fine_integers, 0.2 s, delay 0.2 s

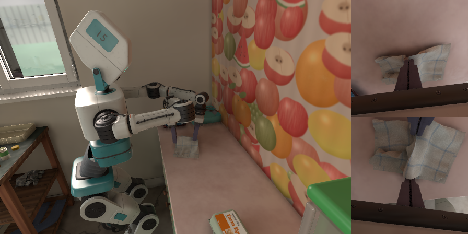R 401 5 39, 2 -1 -100, -44 -90 0, 2. L 511 -47 53, -17 8 -98, -44 -90 0, 2. Base. Camera 62 -1010 701, 30 85 -43, 93 -36 -8
40067,521,3905,30564,-7161,250,232,51104,-4660,5287,-30072,7012,2933,194,0,0,0

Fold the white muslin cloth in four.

40042,575,4763,30482,-7143,428,445,51090,-4656,6070,-30068,7008,2944,0,1,0,-2
